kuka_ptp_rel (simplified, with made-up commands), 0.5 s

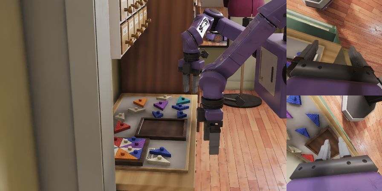R joints 119 45 73 122 -41 -99 48, 399 -123 170, 0 1 -100, -82 57 0, 28. L joints 168 17 -6 129 -13 -46 21, 389 309 125, 0 0 -100, 0 100 0, 94. Torso joints 709. Base. Camera 612 1492 666, -1 -95 -31, -100 2 -2

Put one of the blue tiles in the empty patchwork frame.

R: PTP_REL {A1 -11.17, A2 -19.39, A3 0.90, A4 -17.14, A5 -11.41, A6 10.03, A7 1.17}
L: PTP_REL {A1 0.10, A2 -0.07, A3 -0.01, A4 0.22, A5 -0.08, A6 0.19, A7 0.03}
